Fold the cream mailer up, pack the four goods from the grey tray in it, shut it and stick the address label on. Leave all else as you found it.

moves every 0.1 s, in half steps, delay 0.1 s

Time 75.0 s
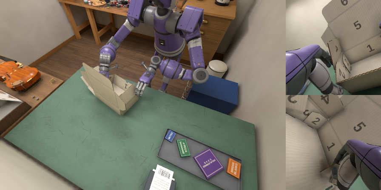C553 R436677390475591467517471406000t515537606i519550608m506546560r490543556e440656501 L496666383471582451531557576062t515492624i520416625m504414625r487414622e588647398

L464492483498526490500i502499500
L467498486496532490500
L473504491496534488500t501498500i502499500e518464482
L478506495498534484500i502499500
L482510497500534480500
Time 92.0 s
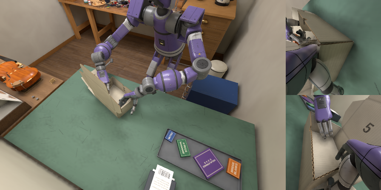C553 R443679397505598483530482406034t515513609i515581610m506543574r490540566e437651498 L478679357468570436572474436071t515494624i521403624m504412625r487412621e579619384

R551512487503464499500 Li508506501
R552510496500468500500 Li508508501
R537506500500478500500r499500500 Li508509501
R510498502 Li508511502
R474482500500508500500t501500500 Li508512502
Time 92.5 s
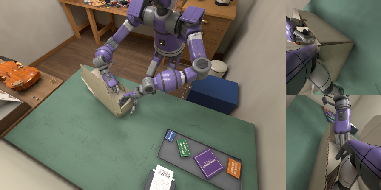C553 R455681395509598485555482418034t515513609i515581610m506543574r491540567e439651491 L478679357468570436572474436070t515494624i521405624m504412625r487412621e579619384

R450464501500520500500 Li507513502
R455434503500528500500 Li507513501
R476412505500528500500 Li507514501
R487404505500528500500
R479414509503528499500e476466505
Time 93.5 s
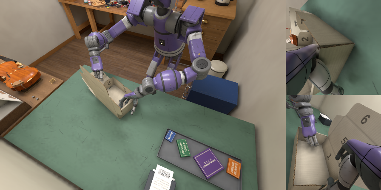C553 R437653401504598483521483404034t516513609i515581610m506543574r490540566e430640498 L479680357470570435571472436059t515494624i524427624m504412625r487412621e579619384

Li504480501
Li504477500
R499502497 Li504475500
Li504473499
R499500497 Li503471498
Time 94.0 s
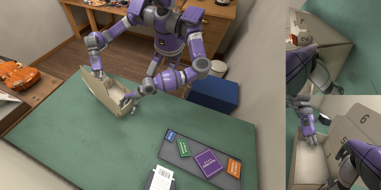C553 R437653401504599483522483404034t516513609i515581610m506543574r490540566e429640498 L479680356470570435571471436060t515493624i523424625m504412625r487412621e579619384

Li503470497
Li502468496
R499502497 Li503470496
Li505474496
Li505479496
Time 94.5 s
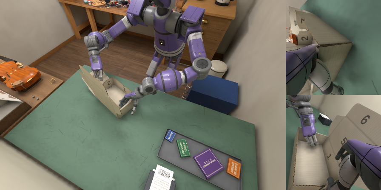C553 R437653401504599483522483404034t516513609i515581610m506543574r490540566e429640498 L479679356470570435572471436068t515493624i518410625m504412625r487412621e579619384

Li506485497
Li507490498
Li509494499
Li509499500
Li510502501
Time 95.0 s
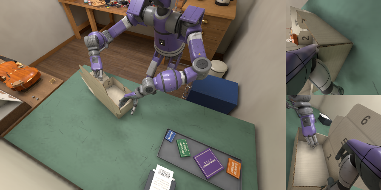C553 R437653401504599483522483404034t516513609i515581610m506543574r490540566e429640498 L479679357469570435572473436074t515494624i516398623m504412625r487412621e579619384

Rt500500501i500501502m500500501 Li510505502
Rt501495507i500507509m499501513r500499506 Li510507502
Rt503487513i502517514m498516536r499503528 Li510510502
Rt498480513i503521511m498547548r498531552 Li510512502
Rt498481507i505517504m499559536r498559548 Li510513502
Rt500488501i502508500m500547515r499558527 Li510515502
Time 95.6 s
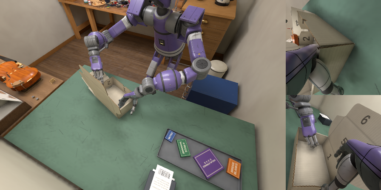C553 R437653401504599483522483404074t516497624i517602625m504570619r489552608e429640498 L478679357468570436572474436071t515494624i518403624m504412625r487412621e579619384

Rt500494499i503502500m500523501 Li510514502
Rm500508499r500518498 Li509511502
hold
Rm500502500 Li506501501
Rt500501500i500496501m500498500r500500499 Li506496500
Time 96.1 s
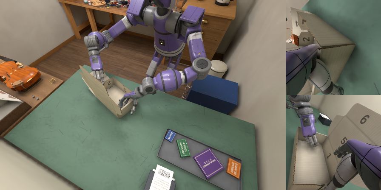C553 R437653401504599483522483404096t515488623i521606624m504606625r488606622e429640498 L478679357469570436572473436061t515494624i524424626m504412625r487412621e579619384

R484502513499498502500t500506501i500490501m500492500r500493500 Li506491500
R464500535497492507500t500512501i500486501m500487500r500488500 Li506488500
R444498557495488513500t499516501i500488500m500487500r500488500 Li506484501
R432498569494484515500t499513500i500496500m500488500r500488500 Li505482501
R423500576494482515500t500508500i500496500m500497500r500492500 Li505479500
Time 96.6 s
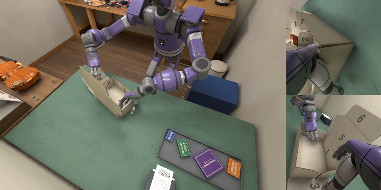C553 R429652409498598480528482406075t515502624i521590625m504592625r488594622e427639506 L479679357469570435571472436060t515493624i524426625m504412625r487412621e579619384

R417500580493482512500t500502500i500499500m500499500r500499500 L504524500500502494500i504477500
R415502579492482508500t500505500m500499500r500498500 Li504475499
R417508574492480503500t501516499i500493500m500494500 Li504473498
R418524566490480498500t500501500i500498500m500497500 L501524503i504471498
R421544560488480493500t500496500 Li503470497
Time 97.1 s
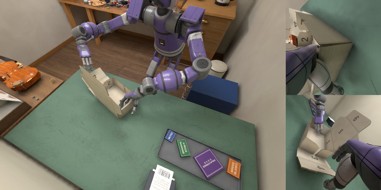C553 R408652430495596472546477414057t515515624i521586625m504586625r488588622e425634524 L480679356470570435571471435061t515493624i523423625m504412625r487412621e579619384

R444568540488484493500 Li502468496
R474584515490488494500 Li503468496
R497574497493492495500 Li504472495
R505542489495494496500
R519508475496496498500 Li506483496
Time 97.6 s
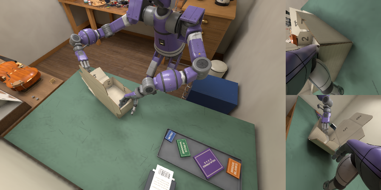C553 R399669436505593462553466423065t515507624i521587625m504586625r488588622e428640525 L479679357469570436571472436071t515493624i517404624m504412625r487412621e579619384

R537480459496496498500 Li507488498
R554464444 Li508493499
R564464436501496498500 Li509498500
R564466436500496500500m500501501 Li510503501
R561468437500494500500i501500500m500501501 Li510506502
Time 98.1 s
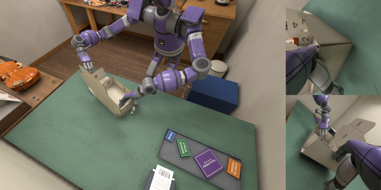C553 R411662424508591460555463426064t515507624i521586625m504586625r488588622e429642520 L479679357469570436571473435075t515494624i516397623m504412625r487412621e579619384

R557474441499494502500 Li510509503
R556482443498496504500 Li510511503
R555488445500498506500e500502468 Li510514503
R553494446501498509500e500500468 Li510516502
R549504451503500514500i500501500 Li510518502
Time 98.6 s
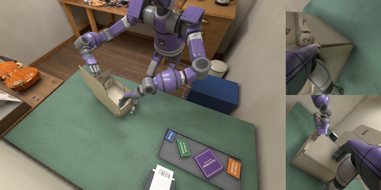C553 R425656410506591460559464428064t515507624i521585625m504587626r488588622e429643511 L478679358468570437571474435073t515494624i518400624m504412625r487412621e579619384

R545518454505500519500 Li509517501
R538530462507500525500 Li509513501
R529538471509498530500
R521544481508498532500i500504500
R517548485508498534500 Li506497501
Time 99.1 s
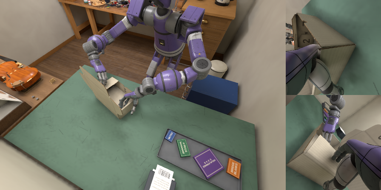C553 R435662401487593465565482427064t515507624i521584625m504587626r488588622e430644503 L479679357468570436571473435061t515494624i524424625m504412625r487412621e579619384

R508546492507498535500i500503500 Li505492501
R501546498509496536500 Li505487501
R491542501514492530500 Li504484501
R481538499521490522500 Li504481501
R473530497527494513500i501498500 Li503478501
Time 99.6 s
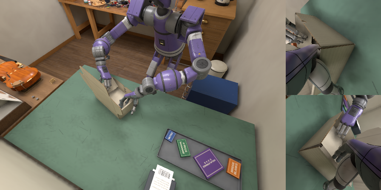C553 R435672400462588471570507429066t515507624i520589625m504587626r488588622e432645501 L479680357469570436571472435059t515494624i525427625m504412625r487412621e579619384

R473524502532498507500 L503524497i503476500
R474518506533502503500i501497500 L507524494i503473499
R475516507533506503500i500497500 L508524490i503472498
R472516514527506503500i500495500 L508524490i502471498
R469516522517504501500i500492501m500496500 L508526490i502473497
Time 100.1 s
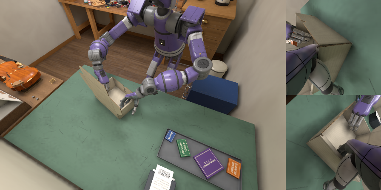C553 R430676402458591494570528435070t515507624i521593624m504590625r488588622e432640490 L480679356469570436571472435064t515494624i522418625m504412625r487412621e579618384

R468514526506502502500i501489502 L510526491i502476497
R470512524498500506500i501486502m501492500 L512528492
R474510522487498510500i501483502m501490500r500497500 Li505487497
R476506520477496514500i501480501m501487499 Li505493498
R480504516480498511500i500479501m500486499r500496500 Li505498500
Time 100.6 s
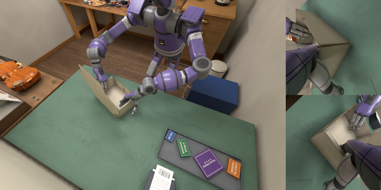C553 R427676406457590488571526435073t515507624i522596625m504593625r488589622e430640494 L480679355472571436572471437074t515494624i518399623m504412625r487412621e579618384

R484502508491500507500i499478500m500486499 Li506501501
Ri499480500 Li506504502
Ri499480500m500488499 Li508507502
Ri499480499 Li506510502
R488502504492500508500i499479499 L514528493i507512502
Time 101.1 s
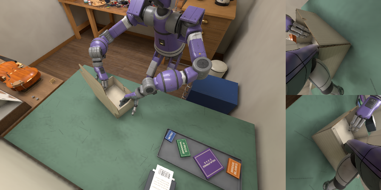C553 R426676406455587481572523434068t515507624i522590625m505588625r488586622e429641500 L480679356471571436572472436073t515494624i518399624m504412625r487412621e579618384

R493504501480498516500i498479499r500501500 Li507515502
R495504502476496520500i498479499m499489499 Li507517502
R493504501476496522500m499491499 Li507517502
R489510500486496524500 Li506514501
R485520500497496527500m500494499
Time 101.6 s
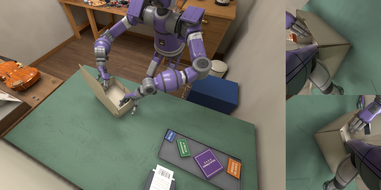C553 R427676405445576466572521433062t515507624i522585626m504583625r488587622e430644507 L480679356470571436571472436066t515494624i521413625m504412625r487412621e579618384

R485528500504498526500m500496499
R481534503507500525500i499486499m500498499 Li503502500
R480536507507500520500i499487499m500500499 Li503501500
Ri499487499m500501500 Li503499500
R480534507i499488499m500502500 Li502498500
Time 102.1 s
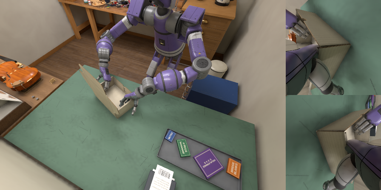C553 R427677404437570467570532436060t515507624i521583625m504581624r488587622e431645505 L480679356472571436572471436063t515494624i523418625m504412625r487412621e578618384

Rm500503501 Li502497501
Ri500489499m500505500 Li502496501
R486522503i500490500m500504501 L506518496i502495501
R497502497i501492500 L497504503i502494500
R505480493499498508500i501493500 L494482510i502494500
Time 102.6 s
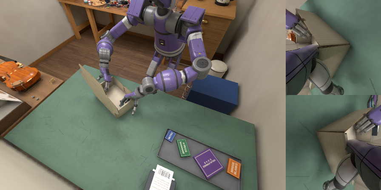C553 R428677404436570469569534436062t515507624i520582625m504586625r488587622e431645504 L480679356473571436571470437064t515493624i522418626m504412625r487412621e578618384

R510452491497498503500i501495500 L495456517503504503500i501492500
R517422496495502491500i500501500 L501422518513500505500i499497500e518460494
R517406505498504480500i500509500 L510400517524498504500i498500499
R512404512499506471500i500510500 L512402512530496502500i498502499
R510418517500506470500 L513426510530496500500
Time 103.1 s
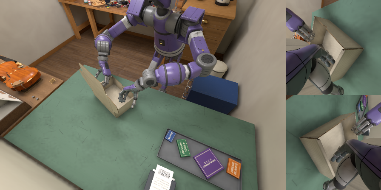C553 R431661404441574469570528434062t515507624i521581625m504586626r488587622e429641501 L481662360471578444572479434067t515493624i522412625m504412625r487412621e581611383

R506438533501508472500i500504500 L517456501522492498500
R500458552501514477500 L522482494513486499500
R491472574501520481500 L530500486507478499500
R485478589501524483500 L538504481505468498500
R483478597501526483500 L545504480505464498500
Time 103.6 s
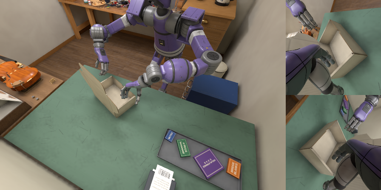C553 R431648417455586475566513426065t515507624i521587625m504586626r488587622e425635507 L487655359478585453580488441066t515493624i521413625m504412625r487412621e585607383

R485476598499526482500 L546504478505464498500e533488505
R485476598500526480500 L543504479505466498500e528490505
R483474603498526480500 L542504478507466499500e528490505
R485478589499522482500e511394628 L535504484506472500500
R496482557498512488500e513408588 L524500488503482499500
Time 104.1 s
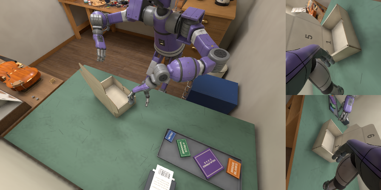C553 R428642444465592483548502412065t515507624i521587625m504586626r488587622e424624537 L499656354495588454594489469066t515493624i521413625m504412625r487412621e594605384

R497486538499508493500e517486542 L516502492503488499500
R495492537499508493500e522552520 L515506491503488499500
R489492541499510493500e525566517 L514502493502488501500
R491488548499512491500 L516500494502486501500
R489480569496516488500 L525502487504480500500
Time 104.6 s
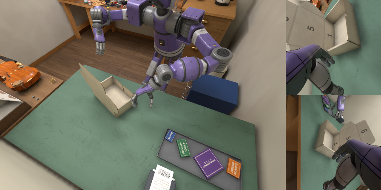C553 R426638455471594484540497409065t515507624i521587625m504586626r488587622e429622550 L504656351500589455598490480066t515493624i521413625m504412625r487412621e597604385

R485476593496522483500 L536504482506474500500
R484476606494524482500 L541502480506470500500
R485478598494520484500 L538502481506472500500
R489486569496514488500 L538504481506470500500
R494492536500508494500 L539504479506470502500
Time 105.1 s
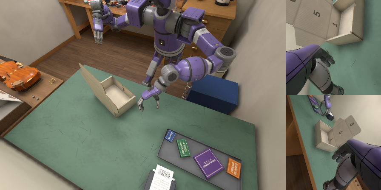C553 R423632478481596482523486404065t515507624i521587625m504586626r488587622e442641555 L513656347510592461600491503066t515493624i521413625m504412625r487412621e602604387

R498498514501504498500 L539504479506470502500
L539504479506470502500
R500500500 L543502479506468502500
L544502477506466502500
L544504477505466504500
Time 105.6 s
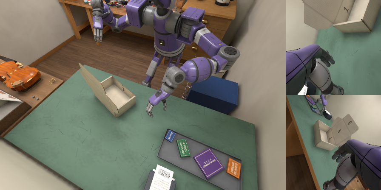C553 R423631481482597482520486403065t515507624i521587625m504586626r488587622e444643555 L524657342517594470595492531066t515493624i521413625m504412625r487412621e608605389

L544504477505466504500
L546504478505468504500
L546502478505468504500
L546502478505468504500e520496510
L544502477505468504500e518494510
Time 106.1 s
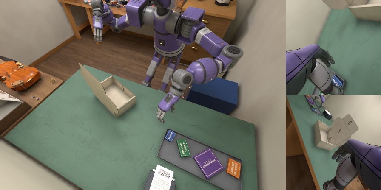C553 R423631481482597482520486403065t515507624i521587625m504586626r488587622e444643555 L536658337521596480581494558066t515493624i521413625m504412625r487412621e613605392

L544504477504466506500e516496509
L546504478502466505500e516500509
L546504478502468505500e514500508
L546502478502468505500
L546502478502468505500
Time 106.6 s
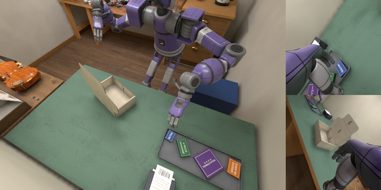C553 R423632481482597482520486403065t515507624i521587625m504586626r488587622e444643555 L547659332521597489564495577066t515493624i521413625m504412625r487412621e617604394

L546504478502468505500
L546504478501468507500
L546504478501468507500
L546504478501466507500
L546504478501466507500
